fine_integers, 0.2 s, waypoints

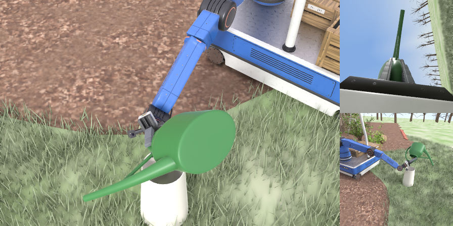R 35 1138 480, -52 69 50, -65 7 -76, 26. Camera -522 1774 1618, 40 -52 -76, -80 -61 0
3499,113831,47976,-10930,-858,10317,2593

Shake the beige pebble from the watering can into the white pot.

4169,113779,48328,-10195,-112,10868,0
